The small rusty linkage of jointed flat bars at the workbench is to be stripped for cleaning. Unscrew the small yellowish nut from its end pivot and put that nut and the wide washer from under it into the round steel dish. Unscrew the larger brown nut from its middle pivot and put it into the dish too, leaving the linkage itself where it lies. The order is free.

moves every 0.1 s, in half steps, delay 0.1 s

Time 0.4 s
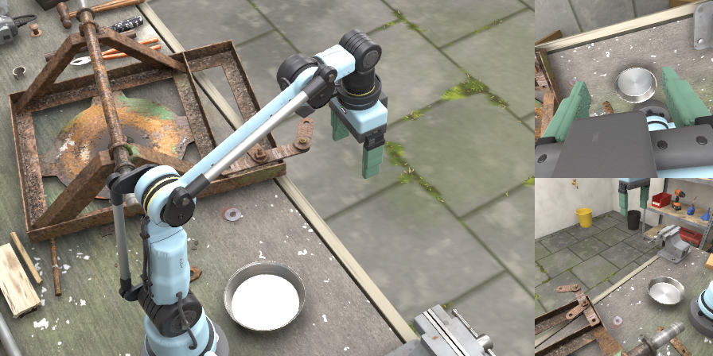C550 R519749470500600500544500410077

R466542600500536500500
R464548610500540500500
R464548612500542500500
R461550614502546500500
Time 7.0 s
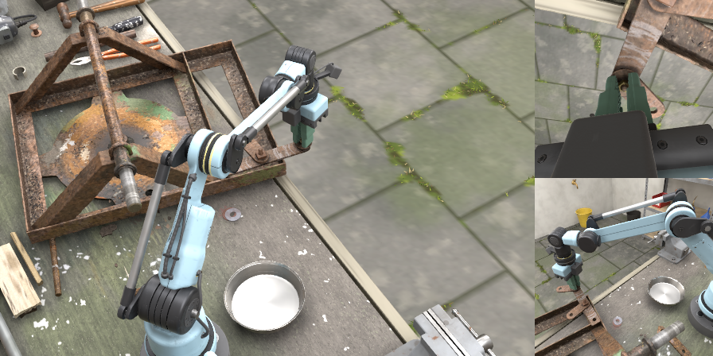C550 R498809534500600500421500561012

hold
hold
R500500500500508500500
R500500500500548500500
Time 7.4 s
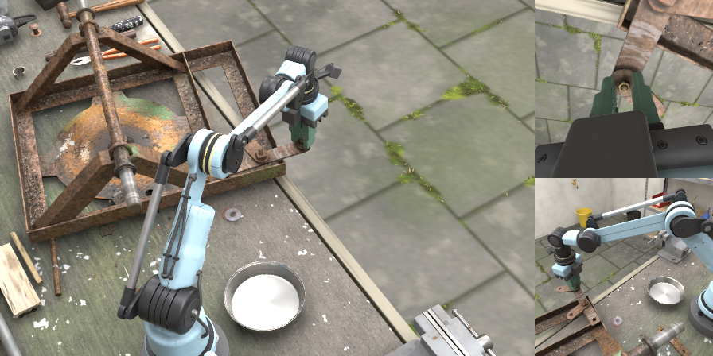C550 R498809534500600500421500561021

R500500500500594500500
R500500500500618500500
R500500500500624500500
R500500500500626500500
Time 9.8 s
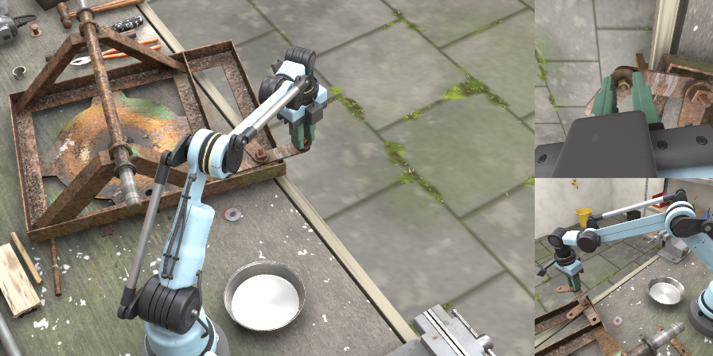C550 R498809534500600500419500441021

R500500500500532500500
hold
hold
R500500500500500500479
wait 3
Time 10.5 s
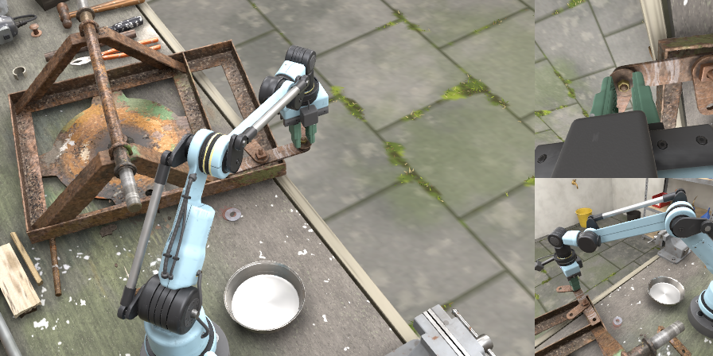C550 R498809534500600500407500462021

hold
hold
R500500500500492500500
R500500500500450500500
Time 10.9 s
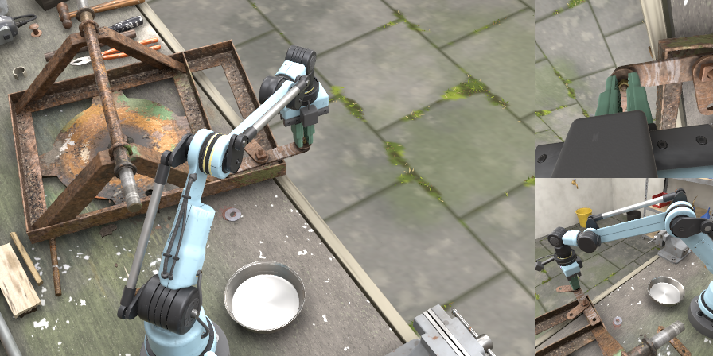C550 R498809534500600500407500462012

R500500500500406500500
R500500500500382500500
R500500500500376500500
R500500500500374500500
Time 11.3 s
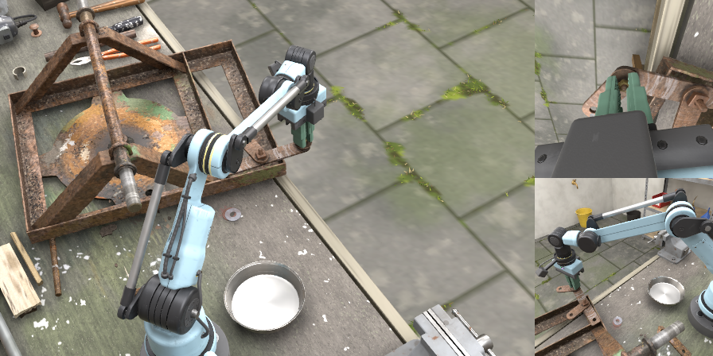C550 R498809534500600500439500421012

R500500500500374500500
R500500498500374500500
R500500498500374500500
R500500500500374500500
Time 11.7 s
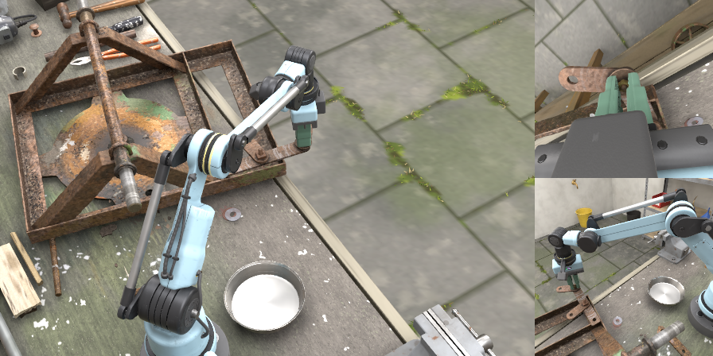C550 R498809534500600500522500402012

R500500500498374500500
R500500500498376500500
R500500500500374500500
R500500500500374500500
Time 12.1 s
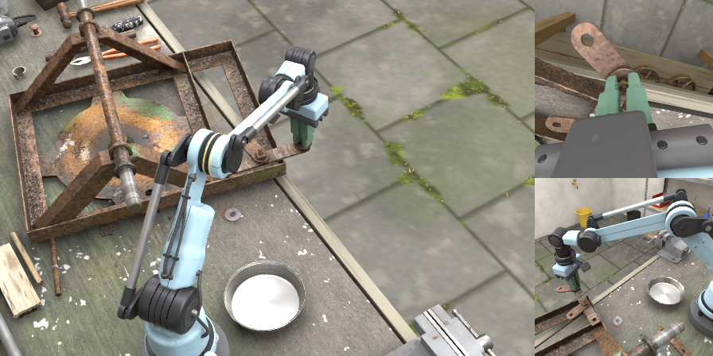C550 R498809534500600500589500454012

R500500500500374500500
R500500500500376500500
R500500500500374500500
R500500500500374500500
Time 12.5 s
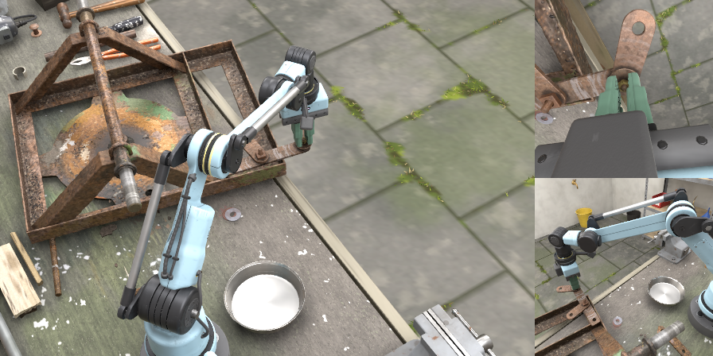C550 R498809534500600500593500538012

R500500500500374500500
R500500500500374500500
R500500500500374500500
R500500500500376500500
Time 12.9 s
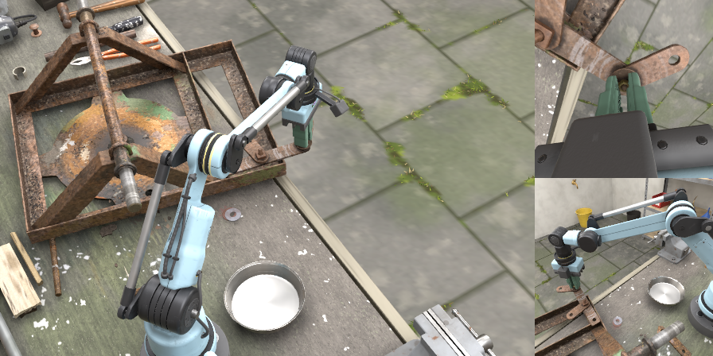C550 R498809534500600500530500595012

R500500500500376500500
R500500500500376500500
R500500500500382500500
R500500500500422500500
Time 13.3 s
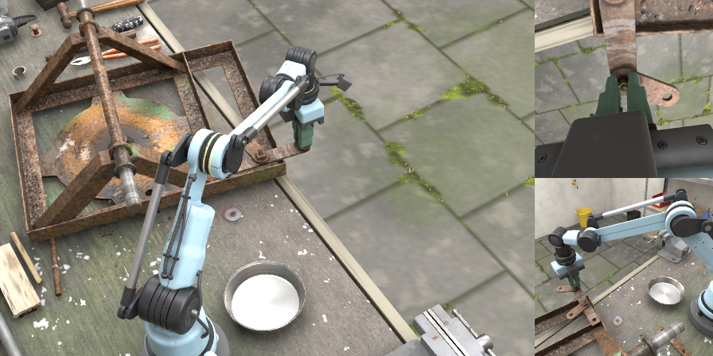C550 R498809534500600500446500584012

hold
hold
hold
R500500500500500500510
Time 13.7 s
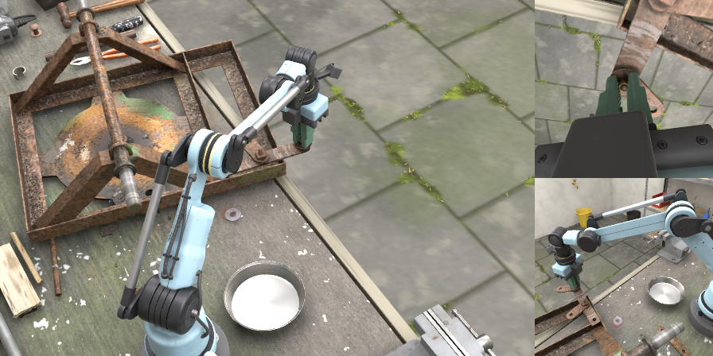C550 R498809534500600500421500561012

R500500500500500500509
hold
hold
hold
hold
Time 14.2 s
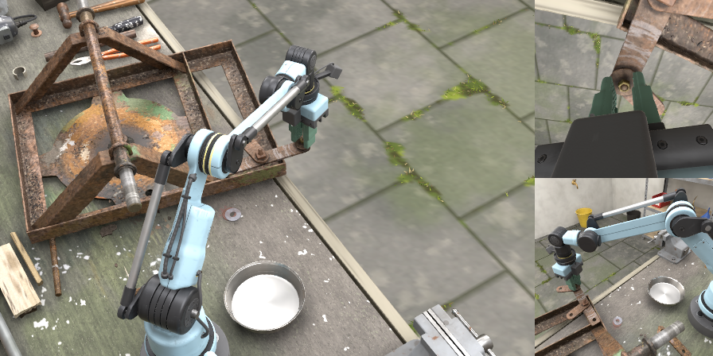C550 R498809534500600500421500561021

R500500500500526500500
R500500500500572498500
R500500500500610498500
R500500500500624500500
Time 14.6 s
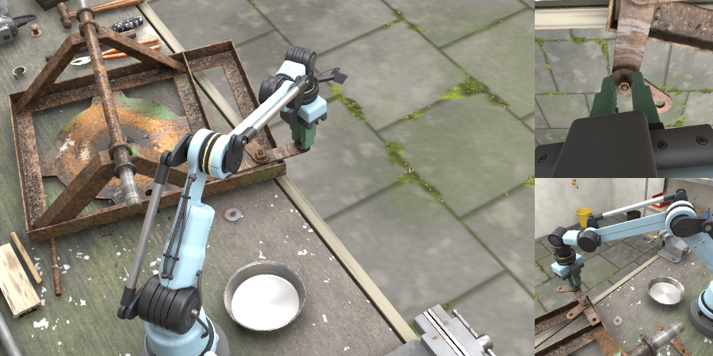C550 R498809534500600500444500583021

R500500500500624500500
R500500500500626500500
R500500500500626500500
R500500500500626500500
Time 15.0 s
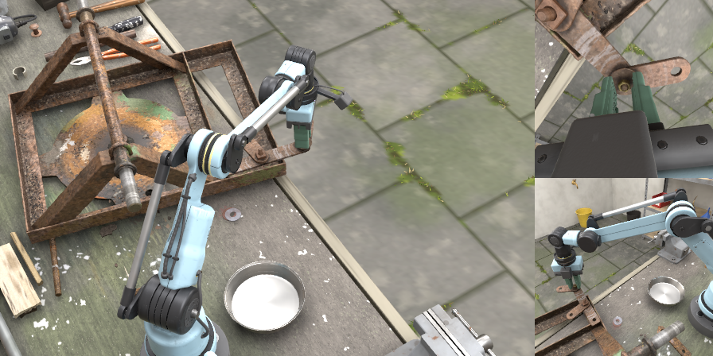C550 R498809534500600500527500596021

R500500500500626500500
R500500500500626500500
R500500500500626500500
R500500500500624500500
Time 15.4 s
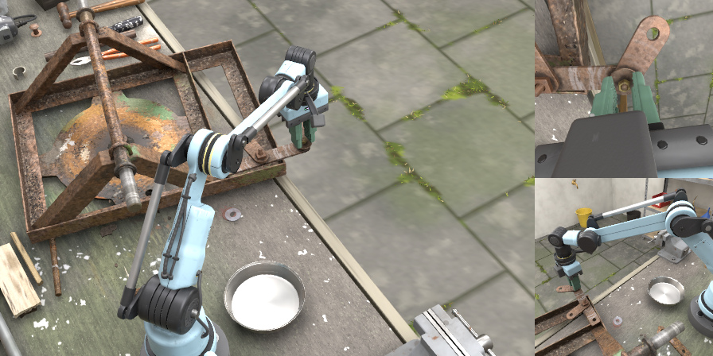C550 R498809534500600500591500541021

R500500500500624500500
R500500500500626500500
R500500500500626500500
R500500500500626500500
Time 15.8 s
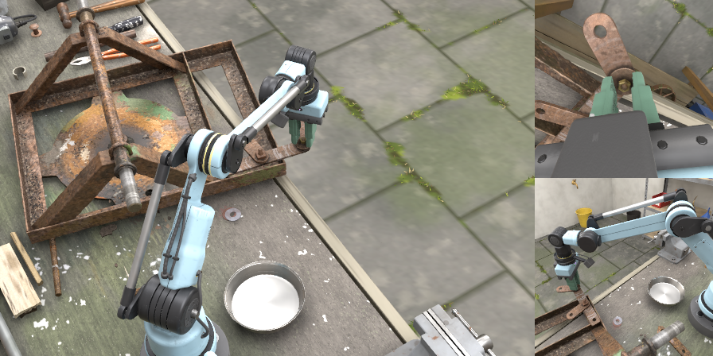C550 R498809534500600500590500456021

R500500500500624500500
R500500500500624500500
R500500500500624500500
R500500500500624500500
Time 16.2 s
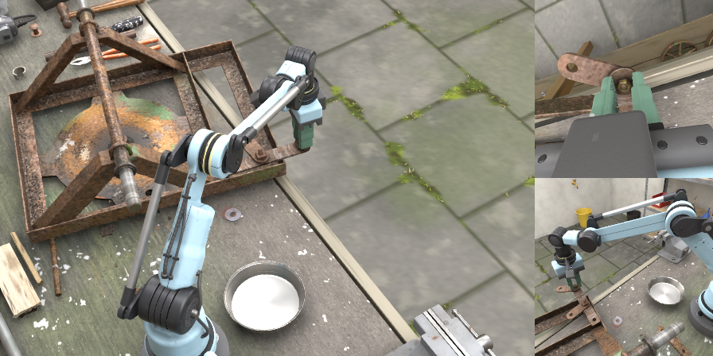C550 R498809534500600500525500403021

R500500500500626500500
R500500500500626500500
R500500500500626500500
R500500500500624500500
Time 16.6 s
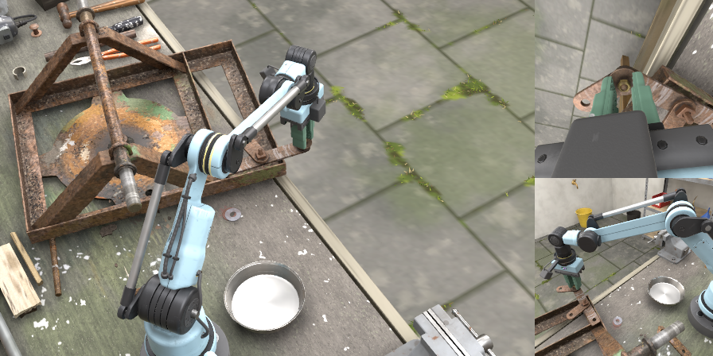C550 R498809534500600500442500419021

R500500500500600500500
R500500500500554498500
hold
hold
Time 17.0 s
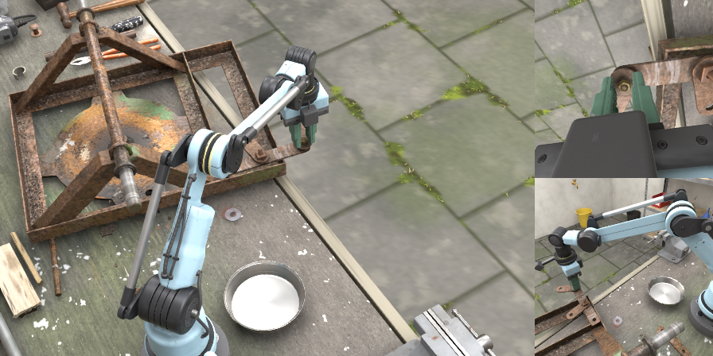C550 R498809534500600500407500463021

hold
R500500500500498500479
hold
hold
hold
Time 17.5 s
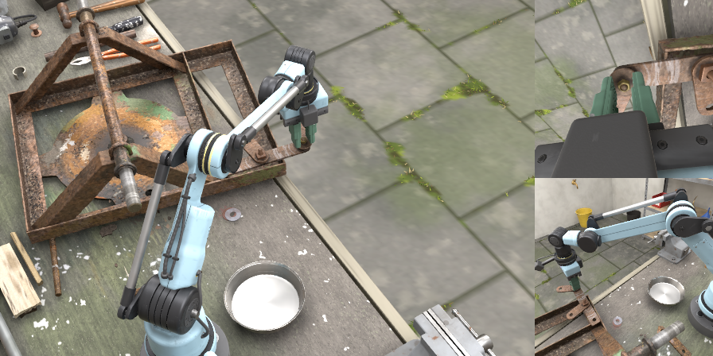C550 R498809534500600500408500462021

hold
hold
hold
hold
R500500500500474500500
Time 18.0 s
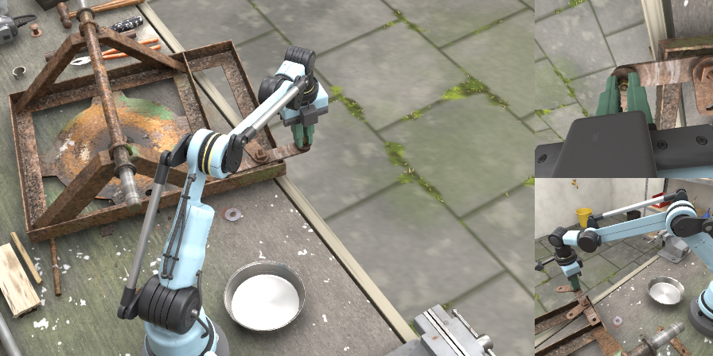C550 R498809534500600500408500462012

R500500500500428502500
R500500500500392502500
R500500500500378500500
R500500500500376500500
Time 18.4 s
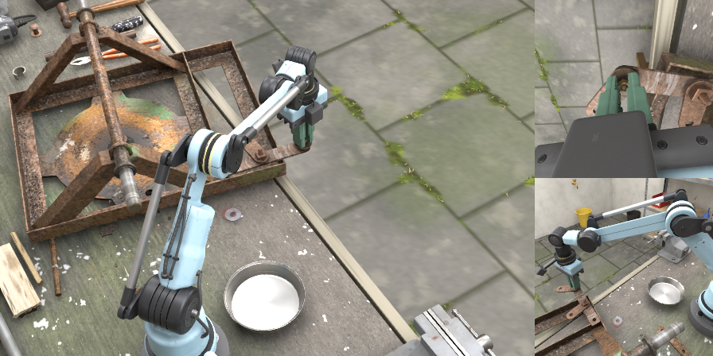C550 R498809534500600500431500427012

R500500500500374500500
R500500500500374500500
R500500500500376500500
R500500500498376500500
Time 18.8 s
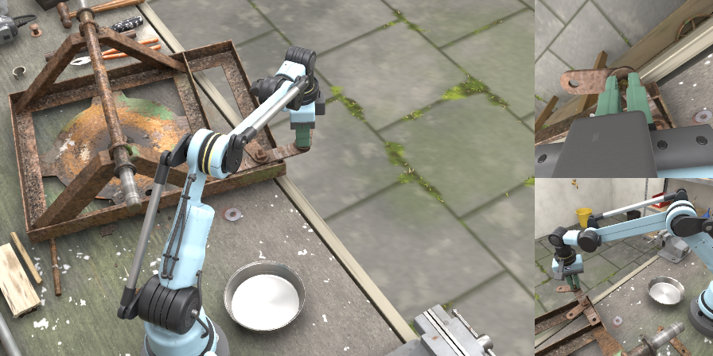C550 R498809534500600500511500401012

R500500500498374500500
R500500500500374500500
R500500500500374500500
R500500500500374500500
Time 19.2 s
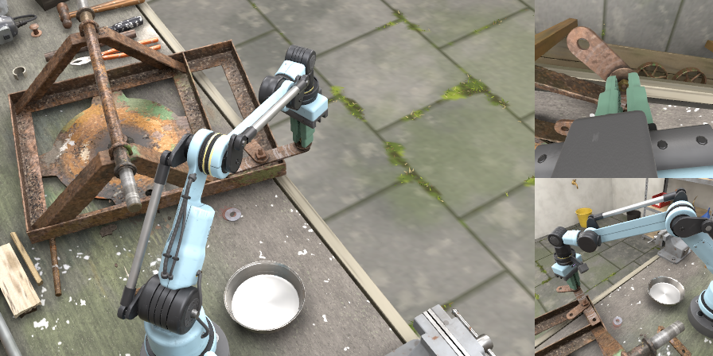C550 R498809534500600500583500444012

R500500500500374500500
R500500500500374500500
R500500500500374500500
R500500500500374500500
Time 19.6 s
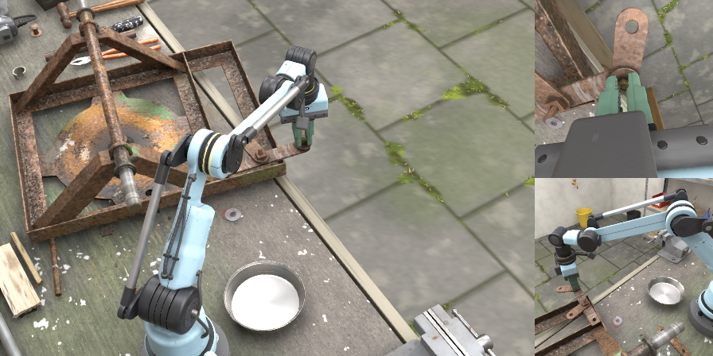C550 R498809534500600500596500528012

R500500500500374500500
R500500500500374500500
R500500500500376500500
R500500500500376500500
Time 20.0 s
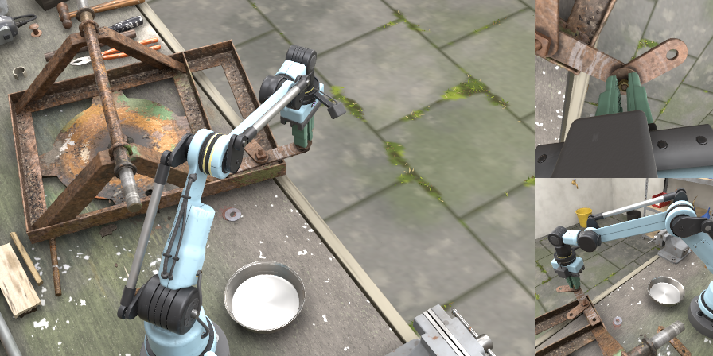C550 R498808534500600500540500592012

R500500500500374500500
R500500500500374500500
R500500500500374500500
R500500500502402500500
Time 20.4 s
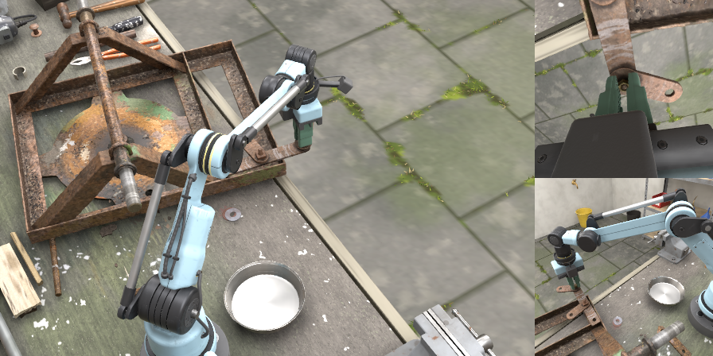C550 R498808534500600499455500589012

R500500500502448500500
R500500500500484500500
hold
hold
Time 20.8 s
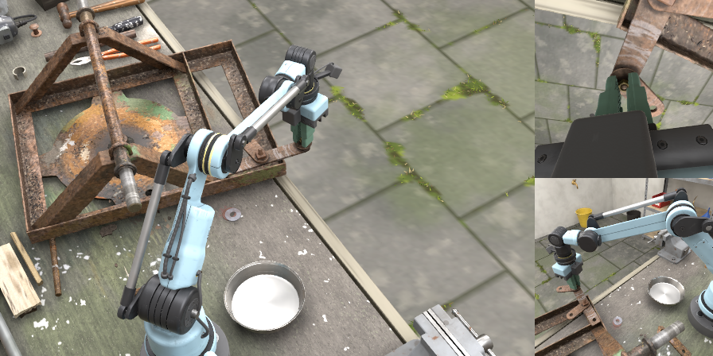C550 R498808534500600500421500561012

R500500500500500500510
R500500500500500500509
hold
hold
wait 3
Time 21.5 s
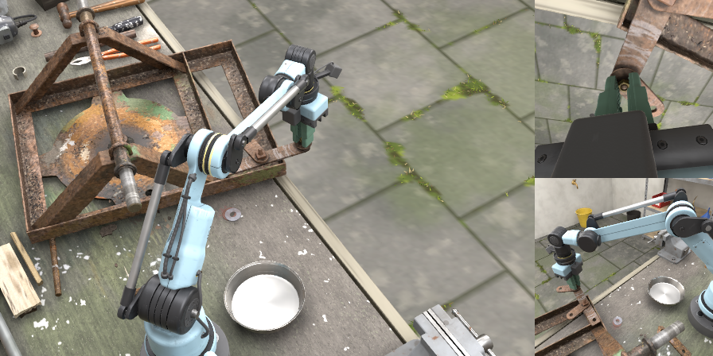C550 R498808534500600500421500561020

hold
R500500500500526500500
R500500500500572500500
R500500500500608500500
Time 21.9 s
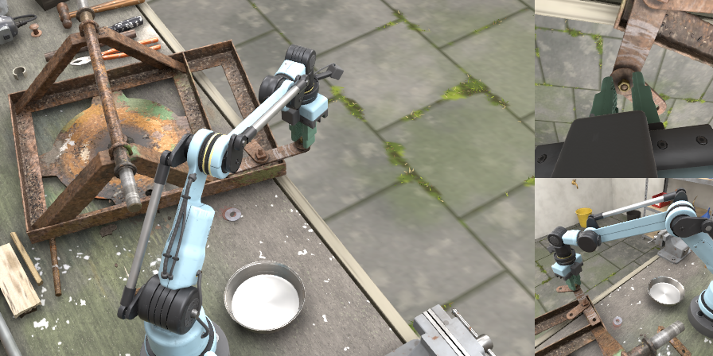C550 R498808534500600500429500570021

R500500500500624500500
R500500500500626500500
R500500500500626500500
R500500500500624500500
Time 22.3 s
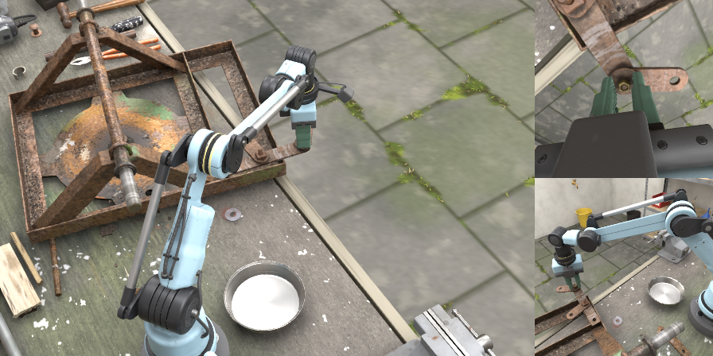C550 R498808534500600500506500600021

R500500500500624500500
R500500500500626500500
R500500500500626500500
R500500500500624500500
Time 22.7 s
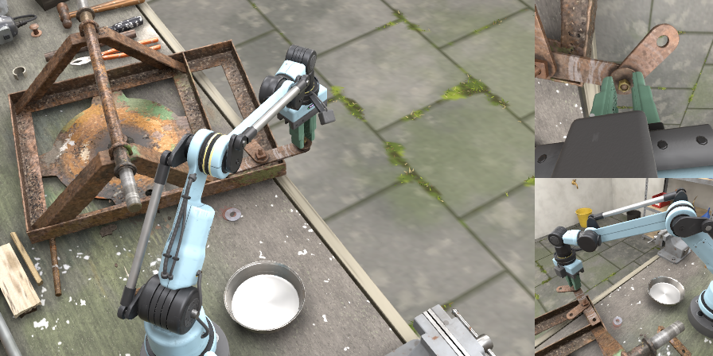C550 R498808534500600500580500560021

R500500500500624500500
R500500500500624500500
R500500500500626500500
R500500500500626500500
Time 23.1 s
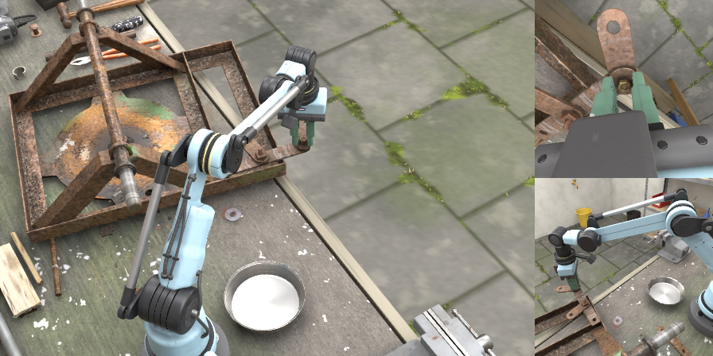C550 R498808534500600500597500478021

R500500500500624500500
R500500500500624500500
R500500500500626500500
R500500500500626500500
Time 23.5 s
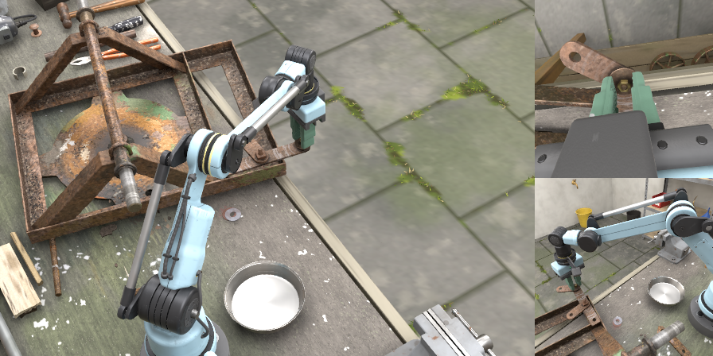C550 R498808534500600500545500411021

R500500500500626500500
R500500500500626500500
R500500500500624500500
R500500500500626500500
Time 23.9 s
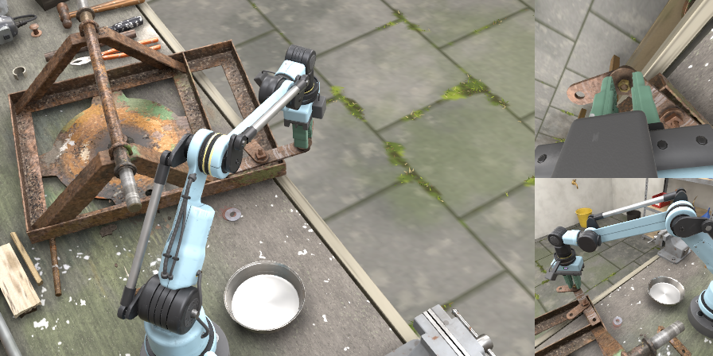C550 R498808534500600500461500408021

R500500500500626500500
R500500500500600500500
R500500500500554500500
hold
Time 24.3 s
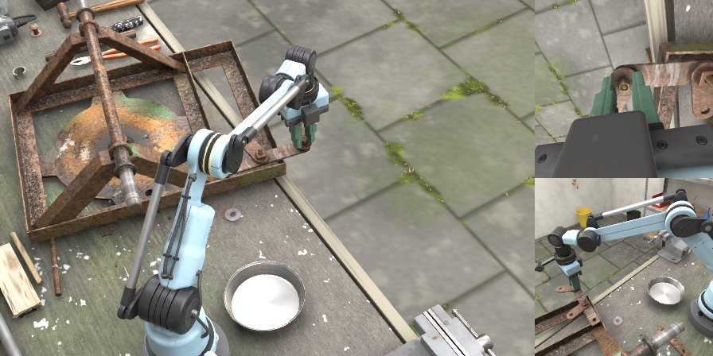C550 R498808534500600500409500460021

hold
hold
R500500500500498500479
hold
hold
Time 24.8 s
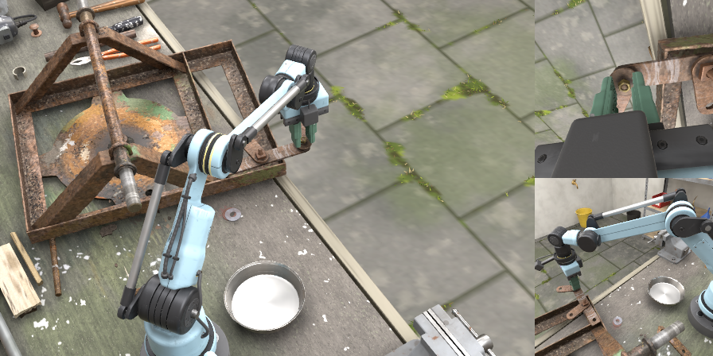C550 R498808534500600500407500462021

hold
hold
hold
R500500500500474500500
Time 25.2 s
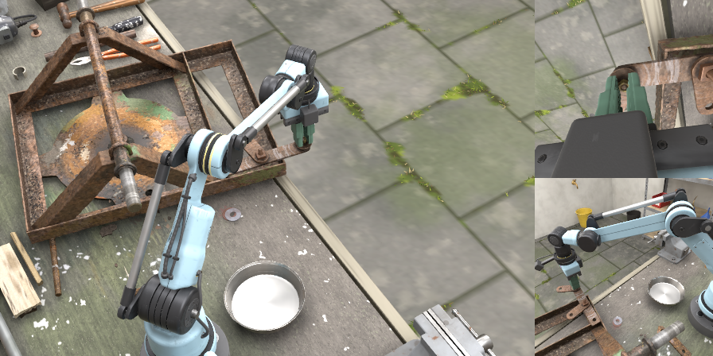C550 R498808534500600500408500462012

R500500500500428500500
R500500500500392500500
R500500500500378500500
R500500500500374500500
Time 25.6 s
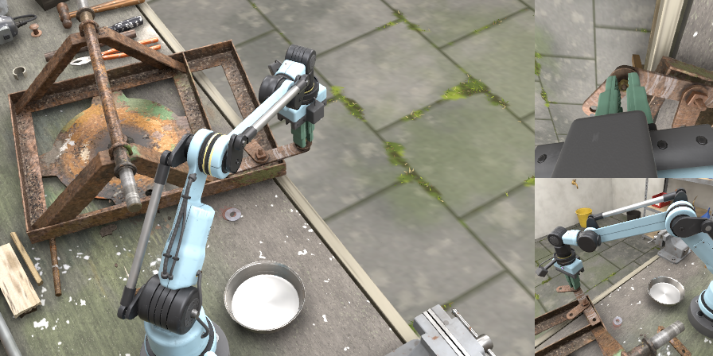C550 R498808534500600500439500421012

R500500500500374500500
R500500500500374500500
R500500500500374500500
R500500500500374500500
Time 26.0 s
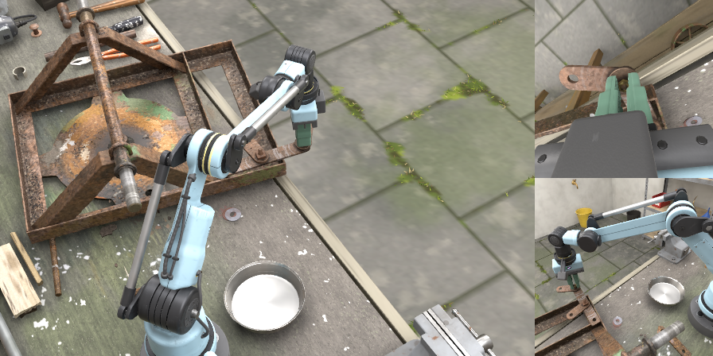C550 R498808534500600500522500402012

R500500500500376500500
R500500500500376500500
R500500500498376500500
R500500500498374500500
